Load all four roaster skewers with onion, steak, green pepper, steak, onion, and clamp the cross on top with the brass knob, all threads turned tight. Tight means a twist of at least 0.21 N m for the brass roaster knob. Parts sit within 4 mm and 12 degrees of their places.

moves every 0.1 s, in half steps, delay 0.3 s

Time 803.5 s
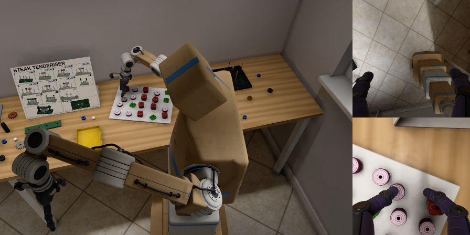C551 R422818561470595493477500597042t500470647i500528647e490748534 L408729345500600500498500600126t500575646i500426647e464666342

R512498489492500529500
R509514491495500521500
R506524495498500513500
R505518496
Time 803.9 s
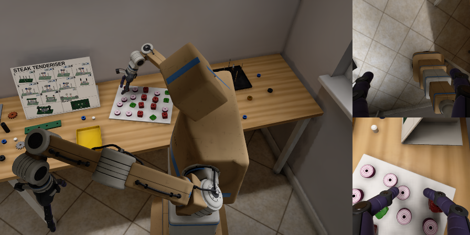C551 R424813559452587489477500597041t500471646i500528647e499754534 L408729345500600500498500600126t500575646i500426647e463666342

hold
hold
hold
R505508489
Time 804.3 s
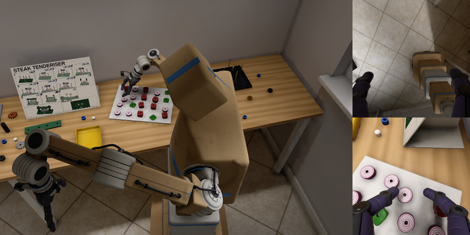C551 R425817558443581486477500597041t500471646i500528647e504759531 L408729345500600500498500600126t500575646i500426647e463666342

R507520483
R508530481
R508532486
R507530490
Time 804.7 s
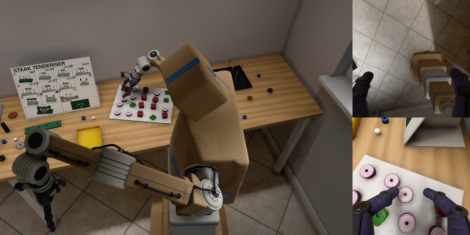C551 R426819557443581486477500597041t500471646i500528647e505760531 L408729345500600500498500600126t500575646i500426647e463666342

R505522493
R502510497
hold
hold
